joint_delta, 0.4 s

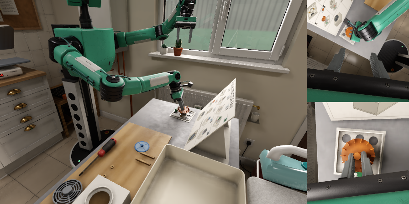R joints 72 18 -82 78 -127 76 60, 726 -41 51, 39 2 -92, 4 -100 0, 15. L joints 100 21 -67 72 -79 99 -23, 671 53 435, 7 -37 -93, -98 -19 0, 56. Torso joints 665. Base. Camera 810 -886 525, -28 84 -47, 94 33 3

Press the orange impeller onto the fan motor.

R502502502503507506498486 L501500501501501501501500 T499 B500500500
